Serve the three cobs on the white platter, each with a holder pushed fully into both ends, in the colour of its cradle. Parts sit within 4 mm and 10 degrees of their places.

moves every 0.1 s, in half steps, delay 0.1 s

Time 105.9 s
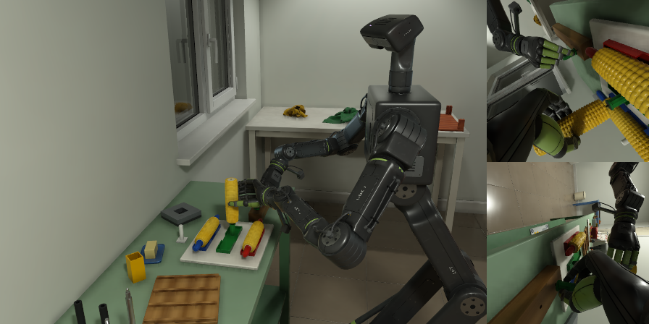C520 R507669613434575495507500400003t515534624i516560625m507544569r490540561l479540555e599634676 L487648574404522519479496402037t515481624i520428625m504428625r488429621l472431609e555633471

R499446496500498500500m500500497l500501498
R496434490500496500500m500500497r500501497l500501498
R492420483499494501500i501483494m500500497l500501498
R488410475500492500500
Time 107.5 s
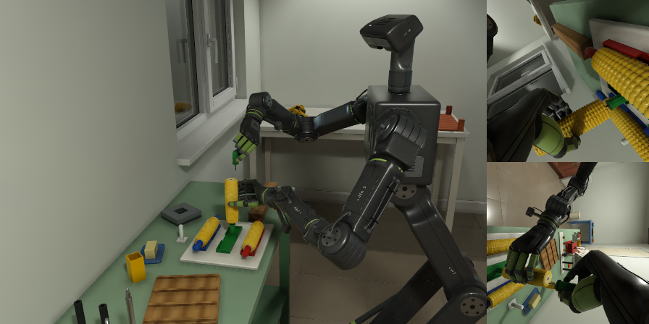C520 R489616581436575481528500404004t516534624i515561626m507545563r490543556l478542551e556615656 L486648574404522519479496402037t515481624i520428625m504428625r488429621l472431609e555633471

R491506478499496501500
R496502490
hold
hold
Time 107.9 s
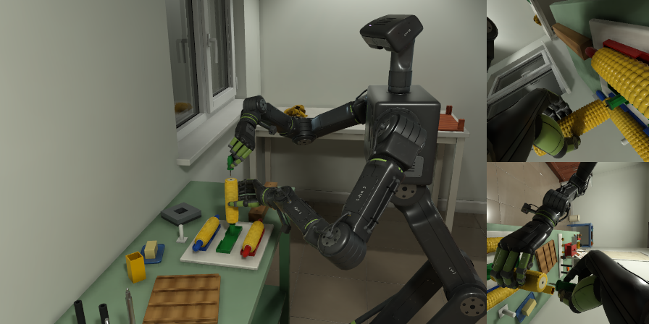C520 R486617576436574479531500405004t516534624i515561626m507545563r490543556l478542551e554615653 L487648574404522519479496402037t515481624i520428625m504428625r488429621l472431609e555633471

R504498502
hold
hold
R504498502
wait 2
R504502504501500501500
R504506504
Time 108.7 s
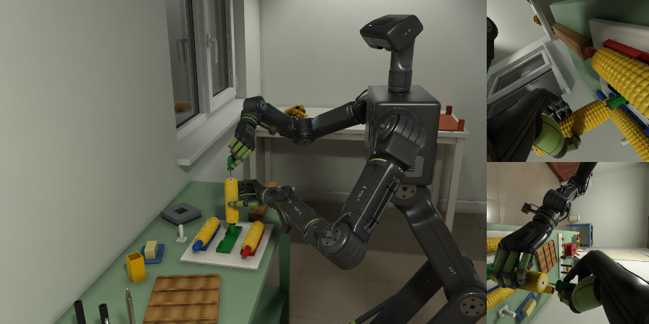C520 R486617576436574479531500405004t516534624i515561626m507545563r490543556l478542551e555615654 L487648574404522519479496402037t515481624i520428625m504428625r488429621l472431609e555633471

R506506503
R504504502501500501500
R504504502
R503502500
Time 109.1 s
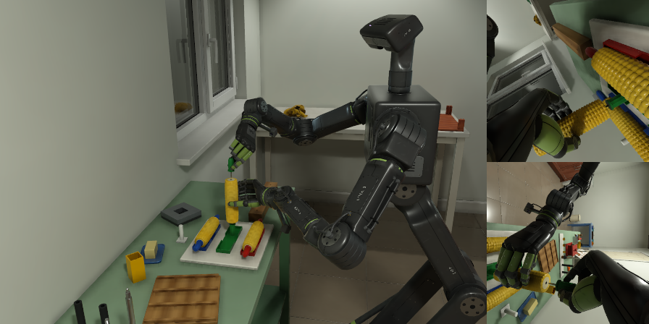C520 R487619577436574480531501405004t516534624i515561626m507545563r490543556l478542551e555616654 L487648574404522519479496402037t515481624i520428625m504428625r488429621l472431609e555633471

R501502501
R501504501
R503506500
R503506500
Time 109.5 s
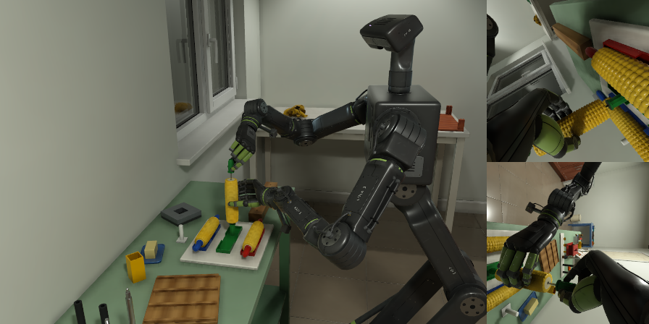C520 R486620577436574480531501405004t516534624i515561626m507545563r490543556l478542551e556617654 L487648574404522519479496402037t515481624i520428625m504428625r488429621l472431609e555633471

hold
hold
hold
R501500501500500497500
R501504501499500496500
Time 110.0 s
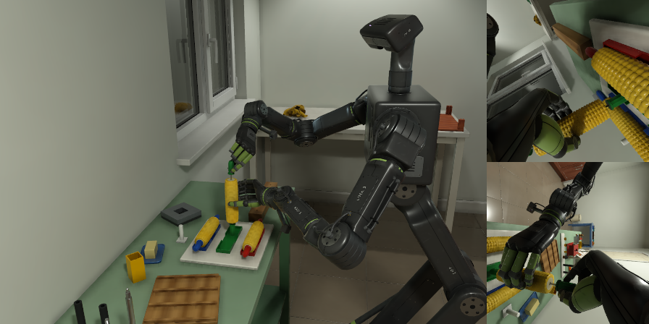C520 R487621577436574480531501405004t516534624i515561626m507545563r490543556l478542551e556617654 L487648574404522519479496402037t515481624i520428625m504428625r488429621l472431609e555633471

R501510501493500495500
R501514501489500494500
R501520501489500494500t501516495i503481493
R501528504490500495500t503520493i504477490 L501498501
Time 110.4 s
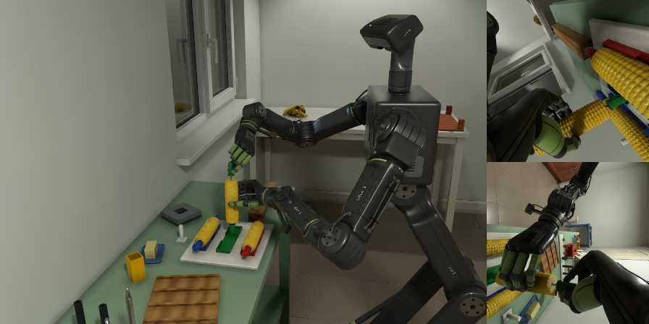C520 R486623577438575475531494405004t514534624i515561626m507545563r490543556l478542551e557620654 L487648574404522519479496402037t515481624i520428625m504429625r488429621l472431609e555633471

R501530504492500497500t504523491i505474488 L501506501
R501532504494500497500t507527489i506471486 L503514500
R500536506497500497500t508530487i506469484 L504514502
R498536507497500497500t510533485i507466482
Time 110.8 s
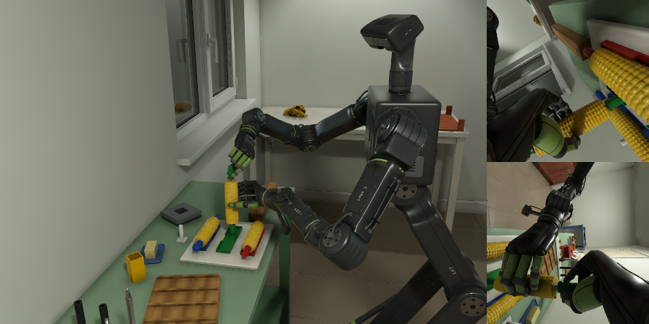C520 R487628577440574470531488406003t511534623i516560625m507545563r490543556l478542551e560623654 L487651574404521519479496402037t515481624i520428625m504428625r488429621l472431609e556635472

R498532507497500497500
R498534507t509533485
hold
L504500499
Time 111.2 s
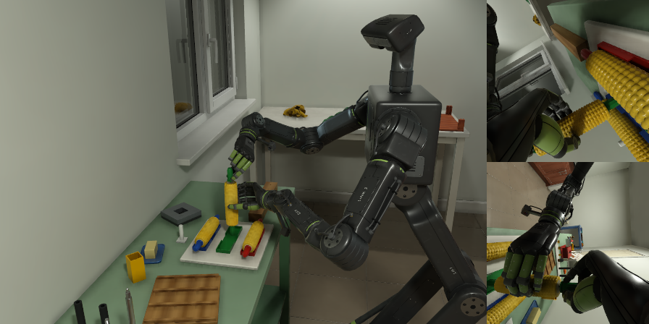C520 R486631578440573468531485406001t508536623i516560625m507545563r490543556l478542551e561625654 L486651574404521519479496402037t514481624i520428625m504428625r488428621l472431609e556635472

hold
Lt500471492i501515496l501502500
hold
R500518500
R500518497
hold
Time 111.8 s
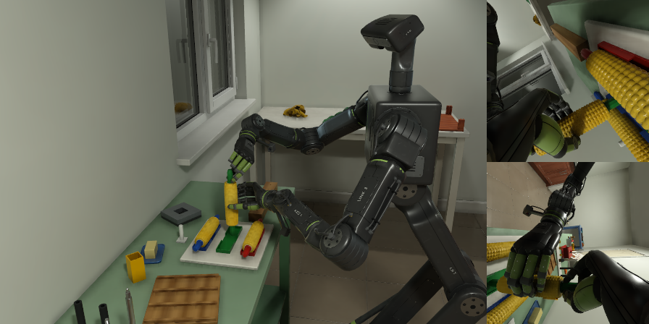C520 R486631578440573468531485406001t507536623i516560625m507545563r490543556l478542551e561625654 L486651574404521519479496402037t515481624i522429625m504429625r488429621l473432609e556635472

R501518499 L506500500
R501510499507502499500
R501502499513502499500
R501498499513500502500
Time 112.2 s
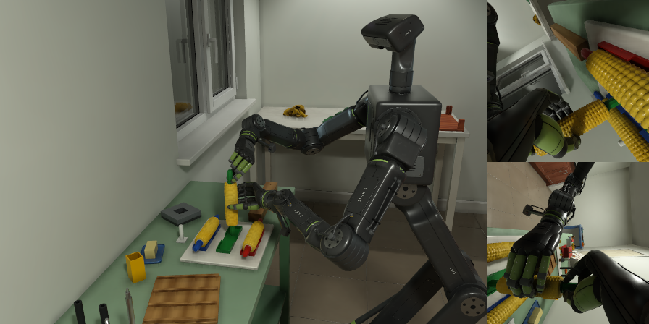C520 R486631577439574471530488406001t508536623i516560625m507545563r490543556l478542551e560624654 L486651574404521519480496402037t515481624i522429625m504429625r488429621l473432609e556635472

R503494497510498502500
R503494497507500502500
hold
Rt508527489i504474488
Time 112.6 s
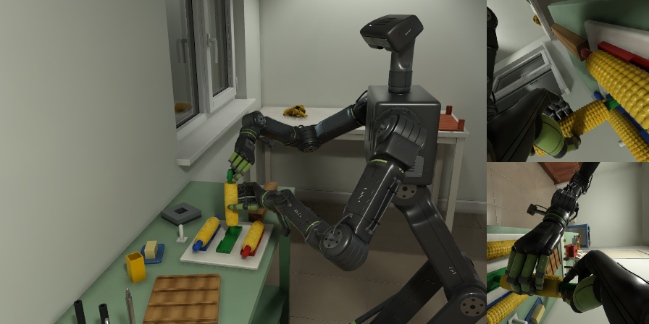C520 R486630577439575475531494405002t510535623i516559625m507545563r490543556l478542551e559623654 L486651574404521519479496402037t515481624i522429625m504429625r488429621l473432609e556635472

Rt507520493i503480492m500501499l500501499
Rt505517494i502483494m500500499
R501496501t501506498i500494498m500499500l501500500
R504494502t499499500i499501500m500499501l500499501
R508484503t500497500i500503500
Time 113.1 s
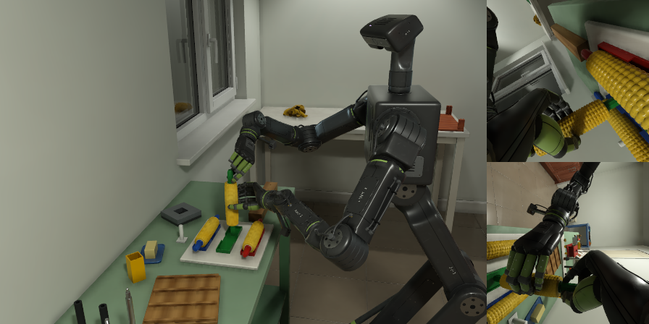C520 R486630577439575475531494405004t510533624i517560625m507544563r490543556l478542551e559622654 L486651574404521519479496402037t515481624i522429625m504429625r488429621l473432609e556635472

R514472506t500496500i500505500
R519458512t502491500i499509500m500498503r500498504l501499504 L503494500
R520452522t504493501i499507500m500499507l501499503 L501488499
R508464541i499504500m500500509r500498507l501498506 L500474500502496496500
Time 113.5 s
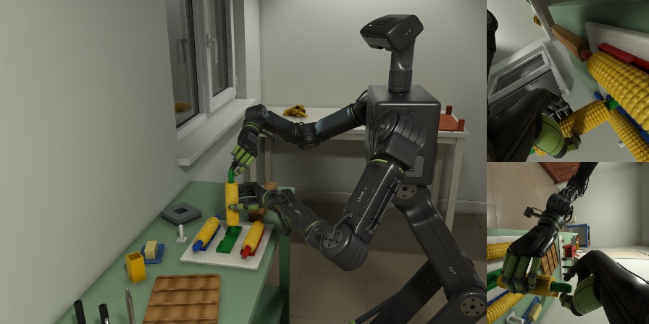C520 R490622580438575475530494405015t512525624i516569626m507543566r490542559l478540554e559620657 L487650574404522519479496402037t515481624i522429625m504429625r488429621l473432609e556634472

R492486562t503499500m500500506l500500503 L499464501506492492500
R475506580m500500504l500500503 L497466500511486482500e484492506
R465522592r500500502l500500502 L499474499517478474500t501471492r500502500l499501500e488500514
R460528596m500500502r500500502l501499503 L499480499521474467500e493510522
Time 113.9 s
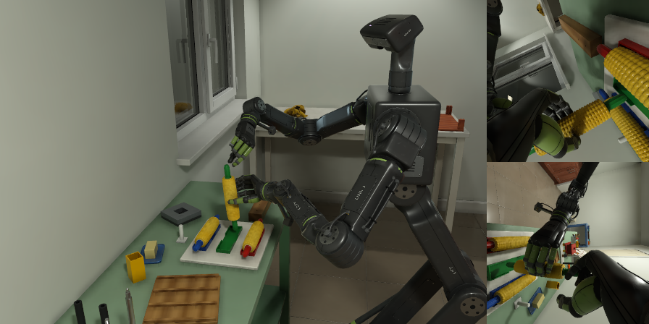C520 R485622596439575475531494405017t514524624i515569626m507543573r490541563l478540558e562618663 L486645573406533511490506401037t515481624i522429625m504429625r488429621l473432609e553633473

R460528596r500500502l501499502 L497484497523472463500e496516528
R462526589 L496486496523470463500e496516531
R465522581m499501501r500499501 L496488496523470463500e494514532
R476516560 L495488494523470463500e492512532
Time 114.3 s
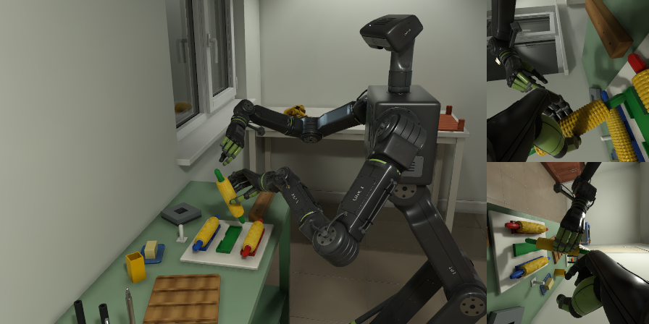C520 R476628616439575475531493405017t514524624i515569626m507543574r490541565l479539560e564616666 L485643572419558500516523404037t516481624i522429625m505429625r488429622l472432609e552636479

R487510536r500500501 L495488494521470464500
R495502515 L495490494521470464500
R501498501 L493494493523470463500
L495504491523470463500
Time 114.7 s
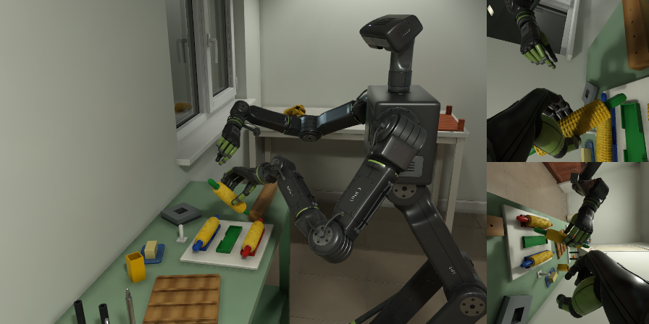C520 R474630621439575475531493405017t514524624i515569626m506544574r490540566l479539560e563615666 L484643570439579496545530416037t516481624i522429625m505429625r488429622l472432609e550639486

L495512491523470463500
L493520493523470463500t499471492i499514496r500503499l500502500
L493524493521470464500
L493528490521470464500
